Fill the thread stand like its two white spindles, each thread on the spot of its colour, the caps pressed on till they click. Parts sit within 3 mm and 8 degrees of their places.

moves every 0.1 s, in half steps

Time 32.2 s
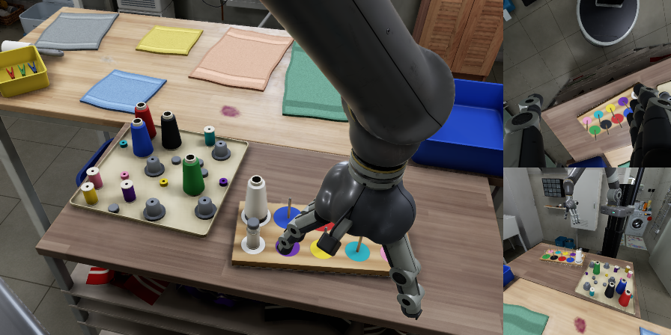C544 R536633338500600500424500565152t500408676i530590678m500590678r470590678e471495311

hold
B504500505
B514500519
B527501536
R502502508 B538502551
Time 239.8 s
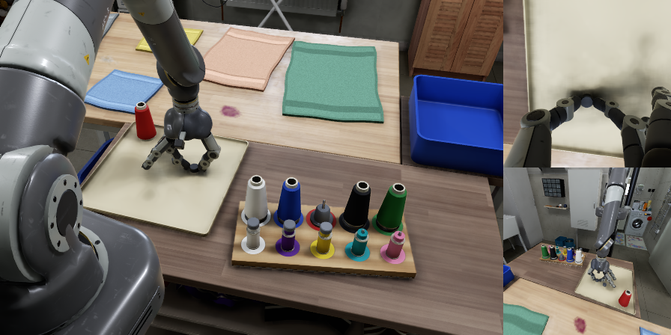C544 R464697459501600500401501515020t500477676i530614666m500520678r470611668e451546405

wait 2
R500500500
R500498500
R500496500
R500492500
R500486500
R501478498
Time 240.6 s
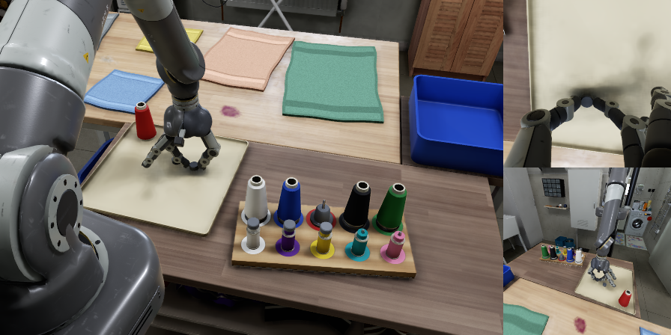C544 R464695460501600500401501515020t500477676i530614666m500520678r470610669e451545405

R505468495
R516448488500502500500e500456482
R528432481498506500500e504444474
R544426469498510500500e517436467
R558428459500512500500e526436461
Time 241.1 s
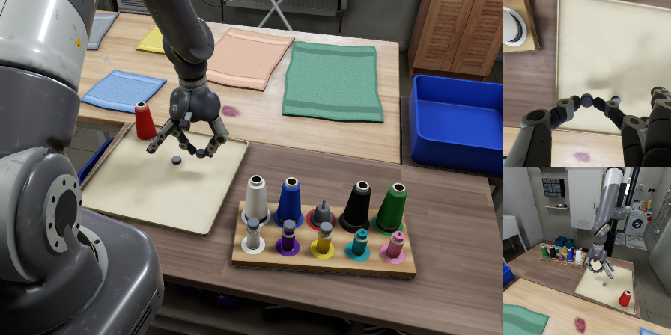C544 R471679454501600500402501521020t500477676i530614666m500520678r470610669e453532399

R569436453500512500500e531440460
R572442448498514500500
R575450445498514500500
R577456444498514500500
R579460442498516500500
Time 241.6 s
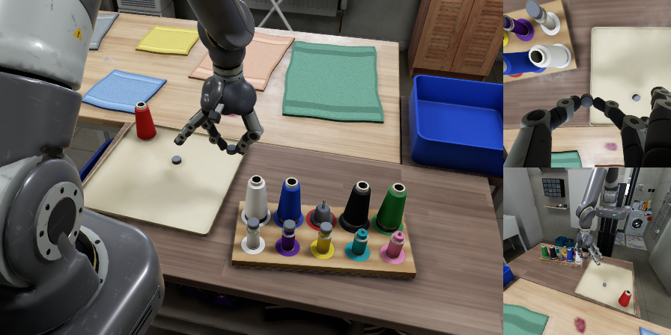C544 R492664439500600500406500533020t500477676i530614666m500520678r470610669e463518387

R581464441500516500500
R582470441500516500500
R582474441498516500500e530482470
R584478441498516499500
R582482439498516499500
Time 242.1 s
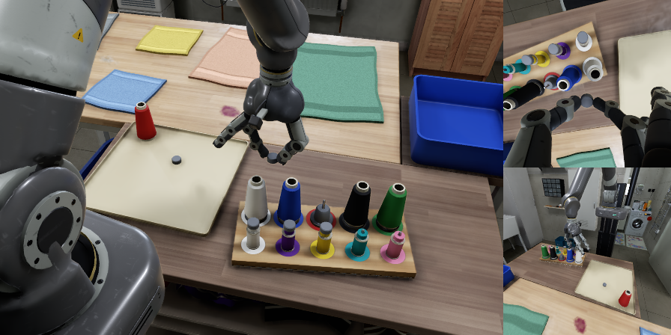C544 R515657423501600500412501547020t500477676i530614666m500520678r470610669e472511377

R586484438500516500500
R586488438500516500500
R586496438500518500500
R584502439500516498500
R584510439498516499500e542514488
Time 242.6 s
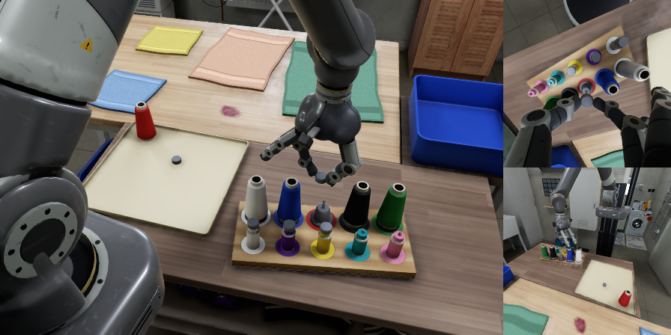C544 R538655406501600499420501560020t500477676i530614666m500520678r470610669e485510370

R584518439498516500500e547522491
R579532444500516500500e553530491
R570546448500514500500e556536493
R551554463502510500500e549540500
R532554478501506498500e538538505
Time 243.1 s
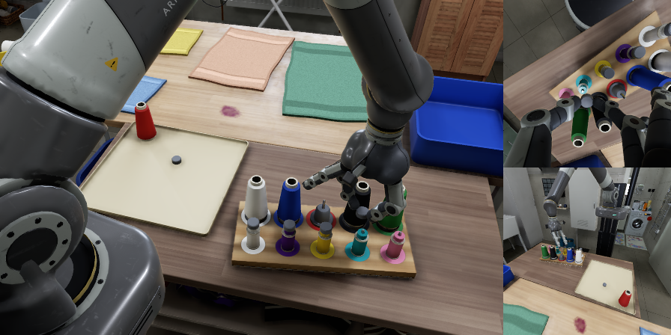C544 R556666393500600500429500570020t500477676i530614666m500520678r470610669e499519368

R514544488
R505528497
R502514500
hold
hold
hold
